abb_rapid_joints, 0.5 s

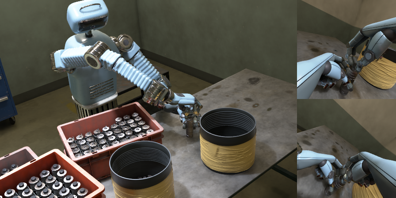R joints 121 18 -143 57 -139 -38 -91, 642 142 916, 0 0 -100, 27 96 0, 9, tips 16 76 127, 25 101 128, 7 102 127, -9 63 62, -21 62 55. L joints 34 28 -33 110 -21 -84 132, 638 148 855, 71 -46 -53, -51 -86 8, 30, tips 16 -61 127, 26 -107 127, 6 -108 127, -10 -64 58, -22 -63 51. Torso joints 316. Camera 1718 -819 1793, -72 50 -47, 61 79 -10
T_ROB_R: MoveAbsJ [121.4,17.8,-142.9,56.9,-139.4,-37.9,-90.9], vmax, fine, tool0;
T_ROB_R: g_MoveTo 8.9;
T_ROB_R: Set_thumb [16.4,75.8,126.9];
T_ROB_R: Set_index [25.5,100.8,127.7];
T_ROB_R: Set_middle [6.8,101.6,127.2];
T_ROB_R: Set_ring [-9.5,63.4,62.2];
T_ROB_R: Set_little [-20.9,61.7,54.9];
T_ROB_L: MoveAbsJ [33.8,28.2,-33.5,110.3,-21.1,-84.3,131.8], vmax, fine, tool0;
T_ROB_L: g_MoveTo 29.8;
T_ROB_L: Set_thumb [16.4,-61.1,127.2];
T_ROB_L: Set_index [25.8,-107.2,127.2];
T_ROB_L: Set_middle [6.3,-107.5,127.2];
T_ROB_L: Set_ring [-9.8,-64.1,57.9];
T_ROB_L: Set_little [-22.0,-62.6,51.0];
Set_torso [315.8];

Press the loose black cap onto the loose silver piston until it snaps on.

T_ROB_R: MoveAbsJ [121.0,17.7,-142.9,56.5,-139.5,-38.0,-91.0], vmax, fine, tool0;
T_ROB_R: g_MoveTo 0.0;
T_ROB_R: Set_thumb [16.4,78.6,126.1];
T_ROB_R: Set_index [25.1,100.2,127.4];
T_ROB_R: Set_middle [6.8,99.7,126.6];
T_ROB_R: Set_ring [-10.1,64.0,61.8];
T_ROB_R: Set_little [-19.7,60.9,55.4];
T_ROB_L: MoveAbsJ [33.8,28.2,-33.4,110.1,-21.0,-84.2,131.9], vmax, fine, tool0;
T_ROB_L: g_MoveTo 15.0;
T_ROB_L: Set_thumb [16.0,-65.0,127.6];
T_ROB_L: Set_index [25.3,-103.8,126.3];
T_ROB_L: Set_middle [7.0,-105.0,127.0];
T_ROB_L: Set_ring [-10.2,-64.6,57.8];
T_ROB_L: Set_little [-21.4,-62.5,50.7];
